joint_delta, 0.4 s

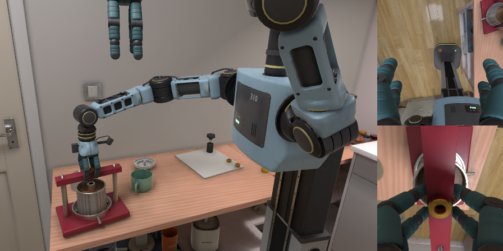R joints 80 37 -94 62 88 -77 -83, 586 -278 987, 1 0 -100, -32 95 0, 28, tips 19 -22 130, 19 22 131, -19 22 131, -19 -22 131. L joints 154 10 -133 57 -27 109 -58, 457 123 1456, 0 0 -100, 0 -100 0, 112, tips 19 66 131, 19 -66 131, -19 -66 131, -19 66 131. Torso joints 832. Base. Camera 472 667 1490, -25 -91 -32, -97 24 5

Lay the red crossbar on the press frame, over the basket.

R510499501501502483502512t500493500i500507500m500507500r500493500 L500500500500500499500500 B500500500
